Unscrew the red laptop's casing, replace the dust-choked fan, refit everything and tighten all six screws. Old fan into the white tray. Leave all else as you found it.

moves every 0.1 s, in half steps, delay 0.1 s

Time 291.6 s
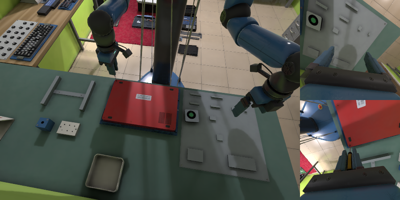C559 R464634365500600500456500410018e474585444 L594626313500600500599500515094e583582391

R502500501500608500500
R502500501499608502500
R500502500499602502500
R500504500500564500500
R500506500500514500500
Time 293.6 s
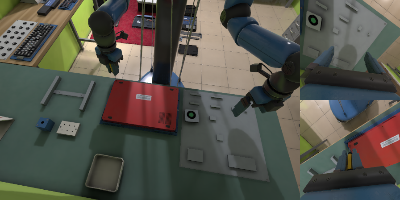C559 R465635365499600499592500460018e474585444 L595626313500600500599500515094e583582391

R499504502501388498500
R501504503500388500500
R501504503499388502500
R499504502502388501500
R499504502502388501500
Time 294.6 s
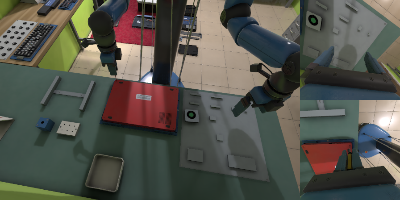C559 R465635365500600500479501598018e474585444 L595626313500600500599500515094e583582391

R500504500499388502500
R500504500500388500500
R498504499500396500500
R500504500500436500500
R500504500500476500500
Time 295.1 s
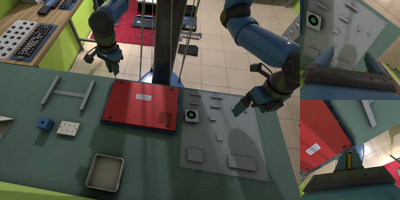C559 R465635366500600500407500538018e474585444 L595626313500600500599500515094e583582391

hold
hold
R500500500
R500494500500506500500
R500494500500546500500
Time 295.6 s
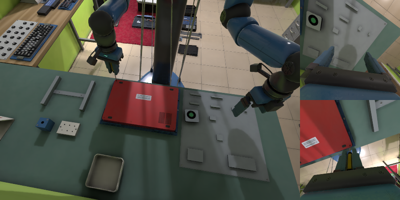C559 R465634366500600500407500536018e474585444 L594626313500600500599500515094e583582391

R500498500500588500500
R500500500500604500500
R500500500500608500500
R500500500500608500500
R500498500500610500500
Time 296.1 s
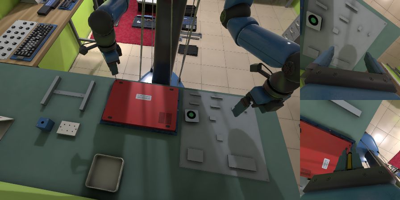C559 R465634365500600500474500597018e474585444 L594626313500600500599500515094e583582391

R500498500500610500500
R500500500500608500500
R500500500500608500500
R500500500500610500500
R500500500500610500500
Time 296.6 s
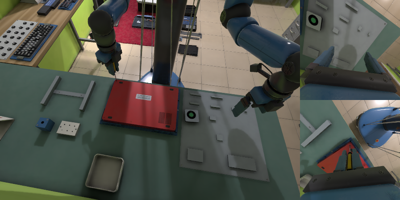C559 R465634365500600500570500571018e474585444 L594626313500600500599500515094e583582391

R500500500500610500500
R498498499500608500500
R498498499500608500500
R500500500500610500500
R500500500500610500500
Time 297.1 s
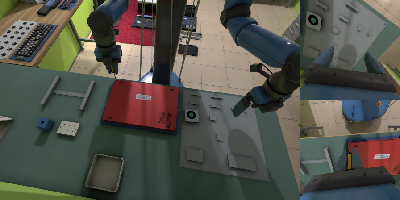C559 R465634365500600500597500475018e474585444 L594626313500600500599500515094e583582391

R500500500500610500500
R499500502500610500500
R499500502500608500500
R500498500500608500500
R502498501500610500500
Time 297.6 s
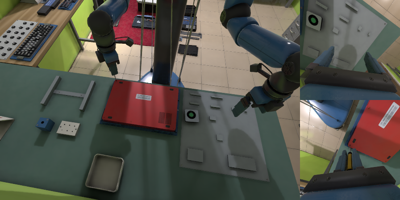C559 R464634365500600500537500407018e474585444 L594626313500600500599500515094e583582391

R502500501500610500500
R499500502500608500500
R499500502499608502500
R500500500499610502500
R500500500500610500500
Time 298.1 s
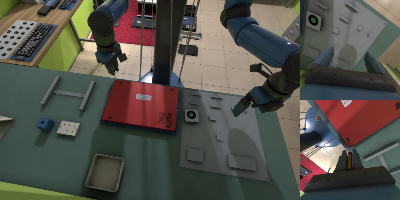C559 R465634365500600500430500428018e474585444 L594626313500600500599500515094e583582391

R500500500500608500500
R502502501500600500500
R502504501500562500500
R500506500500514500500
R500504500500458500500
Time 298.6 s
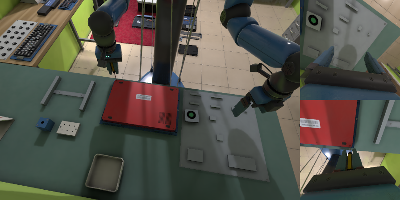C559 R465635365500600500401500488018e474585444 L595626313500600500599500515094e583582391

R500504500500412500500
R498504499500392500500
R498504499500390500500
R498504499500390500500
R500504500500388500500
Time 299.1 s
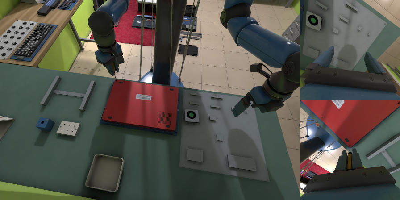C559 R465635365499600500442500418018e474585444 L595626313500600500599500515094e583582391

R500504500500388500500
R500504500501388498500
R500504500501388498500
R500504500501388498500
R500504500500388500500
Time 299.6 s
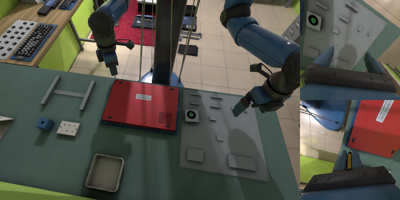C559 R464635365500600500551500414018e474585444 L594626313500600500599500515094e583582391

R500504500500388500500
R500504500500388500500
R500504500501390498500
R500504500500388500500
R502504501500388500500
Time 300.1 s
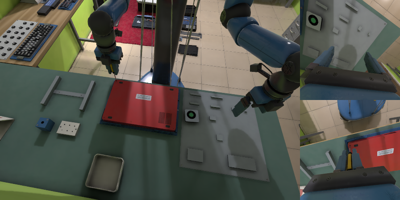C559 R465635365500600499600500501018e474585444 L595626313500600500599500515094e583582391

R502504501502388501500
R500504500502388501500
R499504502500390500500
R499504502500390500500
R499504502500388500500
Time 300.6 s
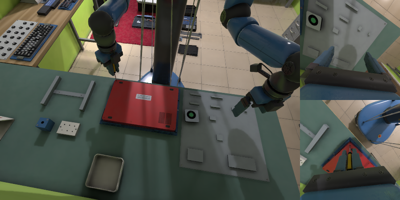C559 R465635365500600499550501587018e474585444 L595626313500600500599500515094e583582391

R499504502502388501500
R499504502502388501500
R499504502500388500500
R499504502500388500500
R499504502500388500500
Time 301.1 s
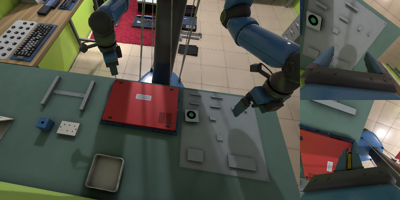C559 R465635365500600499450500587018e474585445 L595626313500600500599500515094e583582391

R497504501500388500500
R498504499502396501500
R500504500502436501500
R500504500500476500500
hold
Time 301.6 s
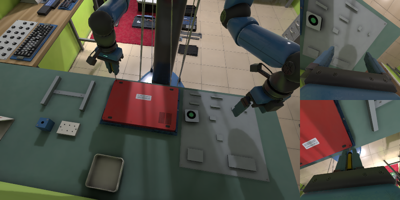C559 R465635365500600500406500535018e474585444 L595626313500600500599500515094e583582391

hold
R500500500
R498494499500506500500
R498494499500544500500
R500498500500586500500
R502500501500606500500
